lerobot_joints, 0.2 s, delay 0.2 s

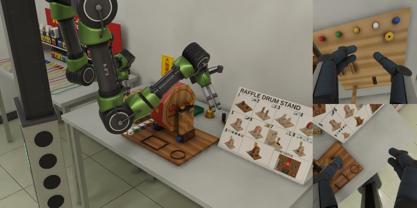R joints 6 0 126 34 -94 108, 516 -217 323, 34 -13 -93, -34 -94 1, 101, tips 0 -60 145, 12 58 147, -12 58 147. L joints 32 2 91 -35 -72 -118, 414 498 116, -1 -1 -100, 2 100 -1, 36, tips 0 27 145, 12 -25 146, -12 -26 147. Torso joints 795. Base. Camera -217 -1250 905, 39 82 -43, 90 -44 -3
{"right_j1.pos": 5.8, "right_j2.pos": -0.3, "right_j3.pos": 126.2, "right_j4.pos": 33.7, "right_j5.pos": -94.3, "right_j6.pos": 108.2, "right_grip.pos": 80, "right_thumb_x.pos": 0.0, "right_thumb_y.pos": -59.7, "right_thumb_z.pos": 145.5, "right_index_x.pos": 11.5, "right_index_y.pos": 58.4, "right_index_z.pos": 146.6, "right_middle_x.pos": -11.5, "right_middle_y.pos": 58.5, "right_middle_z.pos": 146.5, "left_j1.pos": 31.9, "left_j2.pos": 1.8, "left_j3.pos": 90.6, "left_j4.pos": -34.5, "left_j5.pos": -72.2, "left_j6.pos": -118.4, "left_grip.pos": 29, "left_thumb_x.pos": 0.0, "left_thumb_y.pos": 27.3, "left_thumb_z.pos": 145.3, "left_index_x.pos": 11.5, "left_index_y.pos": -25.5, "left_index_z.pos": 146.5, "left_middle_x.pos": -11.5, "left_middle_y.pos": -26.2, "left_middle_z.pos": 146.8, "t1.pos": 795.3, "forward.pos": 0.0, "left.pos": 0.0, "turn_left.pos": 0.0}

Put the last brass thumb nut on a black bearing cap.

{"right_j1.pos": 5.8, "right_j2.pos": -0.3, "right_j3.pos": 126.2, "right_j4.pos": 33.7, "right_j5.pos": -94.3, "right_j6.pos": 108.2, "right_grip.pos": 81, "right_thumb_x.pos": 0.0, "right_thumb_y.pos": -59.7, "right_thumb_z.pos": 145.5, "right_index_x.pos": 11.5, "right_index_y.pos": 58.7, "right_index_z.pos": 146.5, "right_middle_x.pos": -11.5, "right_middle_y.pos": 58.8, "right_middle_z.pos": 146.4, "left_j1.pos": 39.8, "left_j2.pos": 7.5, "left_j3.pos": 78.7, "left_j4.pos": -38.1, "left_j5.pos": -71.7, "left_j6.pos": -107.0, "left_grip.pos": 29, "left_thumb_x.pos": 0.0, "left_thumb_y.pos": 27.3, "left_thumb_z.pos": 145.3, "left_index_x.pos": 11.5, "left_index_y.pos": -25.8, "left_index_z.pos": 146.6, "left_middle_x.pos": -11.5, "left_middle_y.pos": -26.5, "left_middle_z.pos": 146.9, "t1.pos": 795.3, "forward.pos": 0.0, "left.pos": 0.0, "turn_left.pos": 0.0}
